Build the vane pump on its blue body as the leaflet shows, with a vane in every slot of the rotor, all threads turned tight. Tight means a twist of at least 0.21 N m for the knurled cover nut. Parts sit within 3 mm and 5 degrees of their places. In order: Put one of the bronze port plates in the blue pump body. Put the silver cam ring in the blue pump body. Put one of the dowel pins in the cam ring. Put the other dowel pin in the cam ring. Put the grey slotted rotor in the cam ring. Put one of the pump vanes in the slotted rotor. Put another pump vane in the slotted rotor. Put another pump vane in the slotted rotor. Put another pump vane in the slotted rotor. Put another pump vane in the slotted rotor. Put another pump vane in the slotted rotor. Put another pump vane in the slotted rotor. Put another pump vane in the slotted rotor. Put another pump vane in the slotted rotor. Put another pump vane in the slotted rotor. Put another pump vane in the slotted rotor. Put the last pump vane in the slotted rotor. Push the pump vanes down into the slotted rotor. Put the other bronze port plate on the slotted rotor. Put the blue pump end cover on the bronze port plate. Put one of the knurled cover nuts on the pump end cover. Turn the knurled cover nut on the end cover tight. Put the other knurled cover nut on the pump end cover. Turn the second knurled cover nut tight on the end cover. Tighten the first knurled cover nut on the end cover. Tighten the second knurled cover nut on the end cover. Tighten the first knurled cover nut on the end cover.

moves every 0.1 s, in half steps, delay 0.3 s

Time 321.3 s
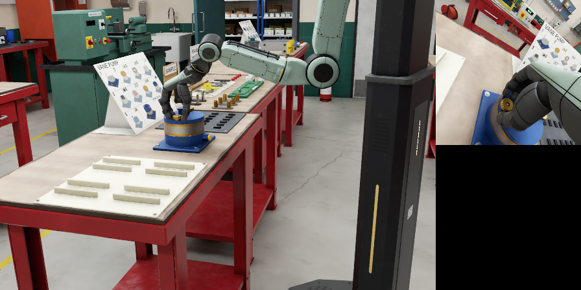C518 R469597630496600503418495557038t520528649i531585650m508584649r487548579e582559609

R501500504498456500500
R501500504500456500500t496501500
R501500506500454500500t494501499m501500501
R500502508500454500500t491501499
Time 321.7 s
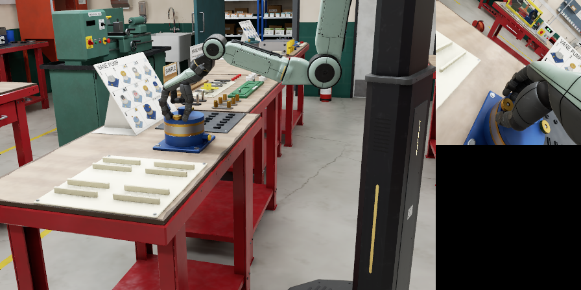C518 R469597630495600501405495531038t523527649i531585650m508584649r487549579e585559609

R500502510500454500500t488500499
R500500510502458500500t485501499m500502501
R499500513502466500500t483499499
R497500515502478500500t482499499
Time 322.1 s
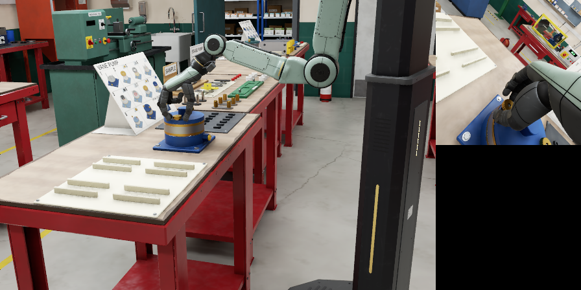C518 R469597630495600500400495502037t529528649i531585650m508583649r487549579e583559611

Rt480498500m500503501
Rt478497500m500501500
Rt476497500m500500499
Rt474497499
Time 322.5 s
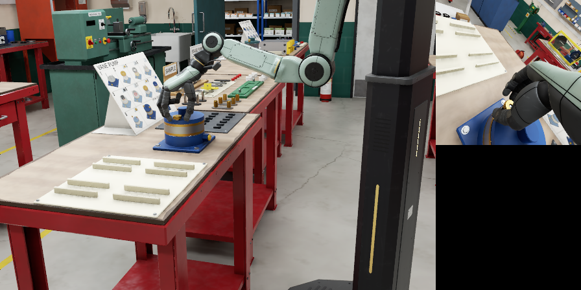C518 R470597629495600498403495478035t532530648i531585650m508584650r487549579e580559613

Rt472496498m500499500
Rt470496498
Rt469496497
Rt468496497
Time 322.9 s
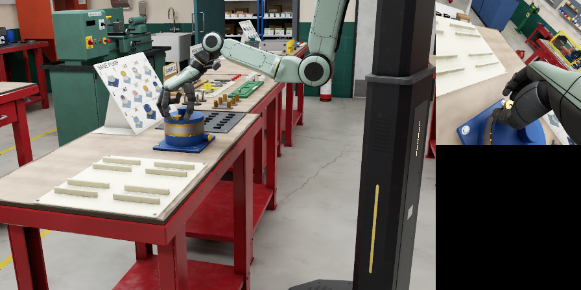C518 R470597629496600498402495478035t531530649i531585650m508585649r487549579e580559613

R497500521t467495497
hold
R496498517504500501500t467495497
R497496513504506501500t467494497
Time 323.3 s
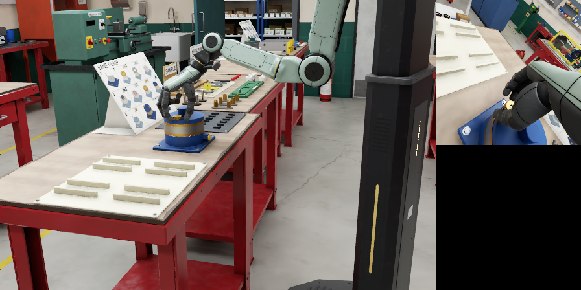C518 R470597628496600497402495479036t529530648i531585650m508584650r487549579e580559613

R497494513504506501500t467494496
R497490515504502501500
R497488521504494501500
R496490528504484501500
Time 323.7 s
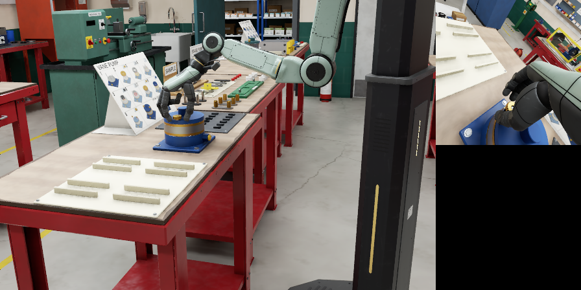C518 R470597627496600498402495483037t524528649i531585650m508584650r487549579e581559612

R494492530504474501500t472499496
R498500517500464500500t510503502
R498502502500462500500t519504504
R499506496500466500500t514506502
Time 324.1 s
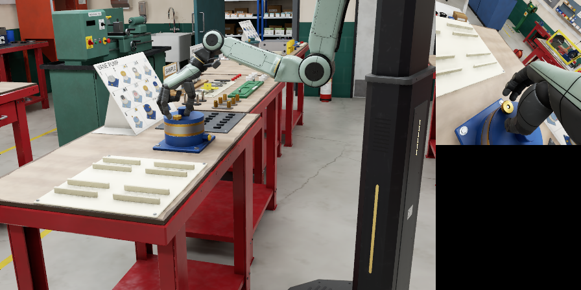C518 R470595630495600499403495478042t497524645i531585650m508584650r487549579e580559613

R500506498500480500500t511503501
R500506502500492500500t507501500
R500508502
Rt505500500
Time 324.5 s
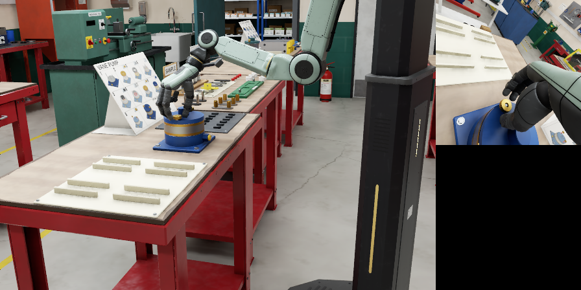C518 R469596631495600497411495454038t513528649i531585650m508584650r487549579e574558616

R502508498
R502508498500502500500t505499501
hold
hold
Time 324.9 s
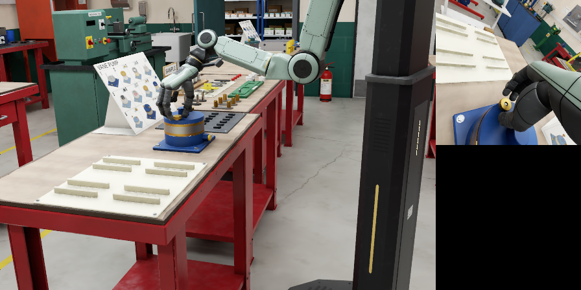C518 R469596631495600498413495452036t517529648i531585650m508584650r487549579e573557617

hold
R501510496t503500500i500498500m500499500
R501510494498502500500t501504500i500495500m500495500
Ri500494500m500495500
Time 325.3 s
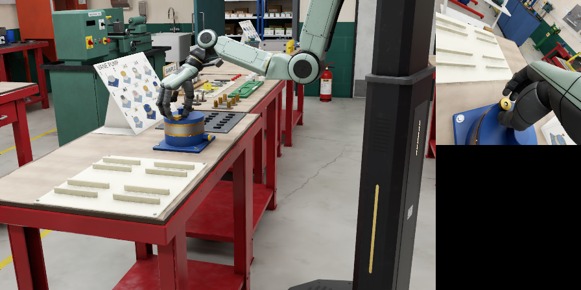C518 R469596632495600498412495452036t519529649i531585650m508584650r487549579e573557617

R501510496498504500500t501504500i500494500m500495500
R501510496498512500500t501505500i500494500m500495500
R501510496498520500500i500494500m500495500
R501510496498524500500t502505500i500499500m500499500
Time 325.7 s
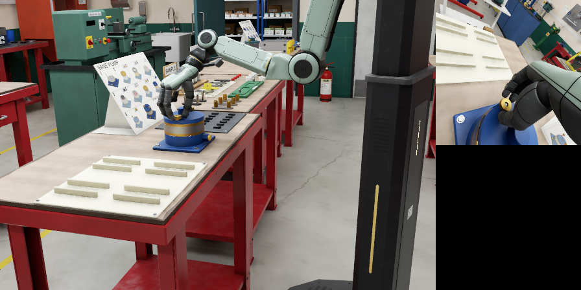C518 R470596631496600498412495453030t518531649i531579650m508580650r487549579e573557617

R501510496498526500500t502505500
R502510498500526500500t504512497i499492498m500493497r500500499
R502510498500524500500t506523493i498485495m499486494r500500496
R502510498498516502500t507532488i497480493m499481492
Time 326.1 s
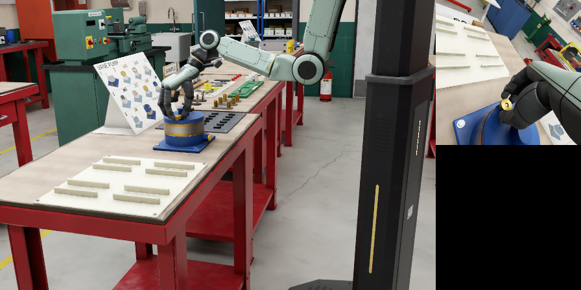C518 R469596631496600498406495466024t517533649i531576651m508578651r487549579e576558615

Rr500500496
Rt509532488m499481492r500500497
R500508498500502500500r500500497
Rr500501497
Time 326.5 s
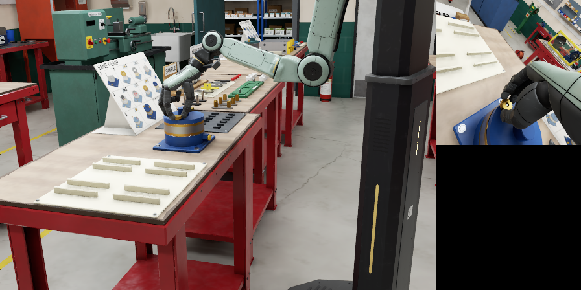C518 R470596631495600498402495479020t515536648i531573650m508577650r487549576e579559613

hold
Rr500501497
hold
Rt510532488r500501497
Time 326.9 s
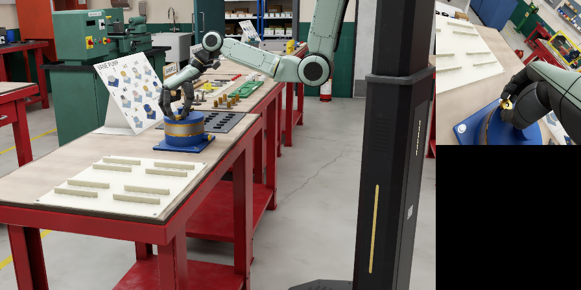C518 R470596631495600499402495479019t515536648i531573650m509576650r487549572e579559613

hold
hold
Rr500501499
hold
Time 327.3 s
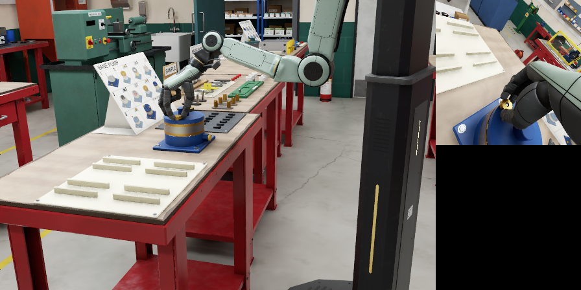C518 R470596631495600499402495479019t515536648i531573650m509576650r487550569e579559613

hold
hold
hold
Rt511532488
hold
hold
hold
hold
hold
Rt512532488
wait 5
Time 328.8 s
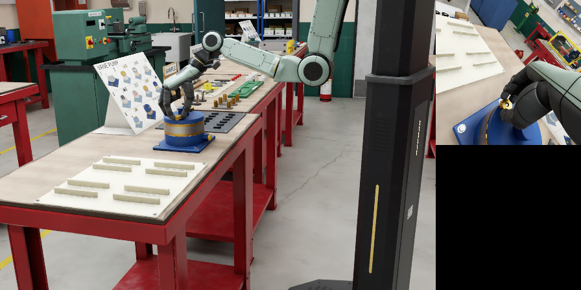C518 R469596631495600499402495479019t516536648i532573650m509576650r487551567e579559613

hold
hold
hold
hold
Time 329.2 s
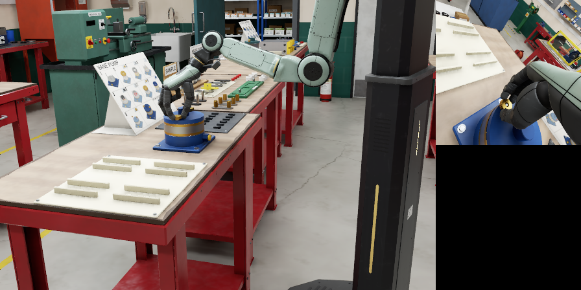C518 R469596631495600499402495479019t517536648i532573650m509576650r487551567e579559613

hold
Rt512532488
hold
hold
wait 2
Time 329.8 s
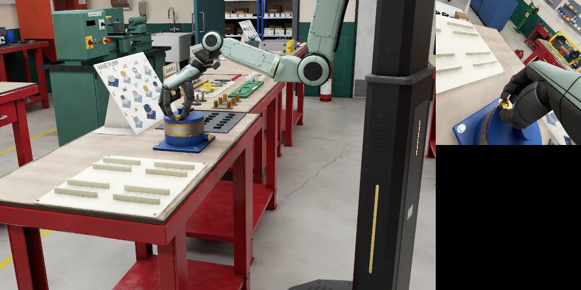C518 R469596631495600499402495479019t517536648i532573650m509576650r487551567e579559613

R502510498498514500500
R502510498498524500500
R501510496500528500500
R501508496500528500500t511532488i496482494m498482492
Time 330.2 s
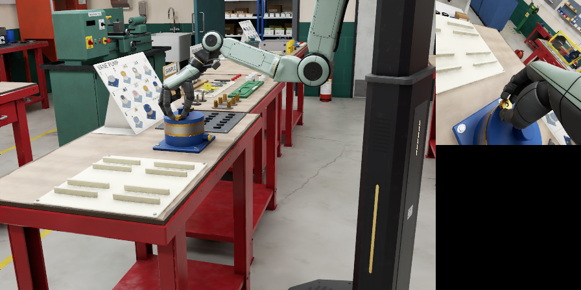C518 R469596631495600499402495480019t517536648i532573650m509576650r487551567e579559613

R499506496500518502500
R500508498500508502500
hold
Rt497524490i498486494m501483492
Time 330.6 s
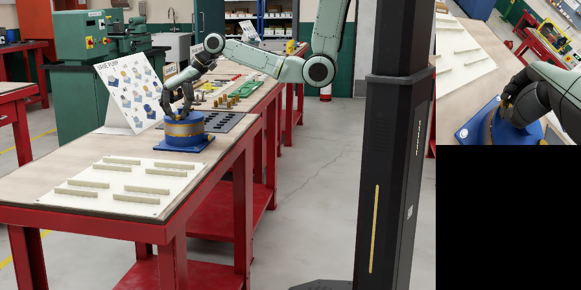C518 R470596631495600500400495498013t520539647i531570649m507573649r487551567e582559611

R503504503t491520491i498488495m501485494
Rt492516493
R507502505t491507497i499496498m501493496r500499503
R508500507500502498500t490488503i501510501m501505499r500499506
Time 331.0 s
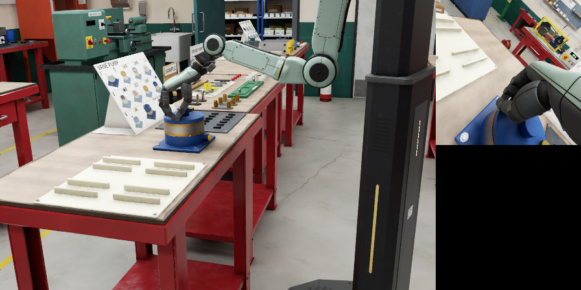C518 R469597630494600500400494499000t536552644i530565648m506570648r487551567e583559611

R508498507t488474506i501519502m501513501r500497511
R505496505t487470506i501517502m501514501
Rt485474503i500511501r500499506
R500500502500502500500t490486500m500504500
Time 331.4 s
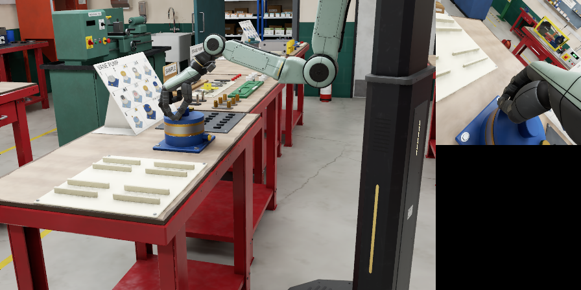C518 R469597630495600499400495499002t533551644i530570649m508575649r487550572e583559611

R500502500500510500500t493492500i500502500m499500500
R500502498500518500500m500499500
R500500498500530502500t498499500
R498500498500538502500t501501500
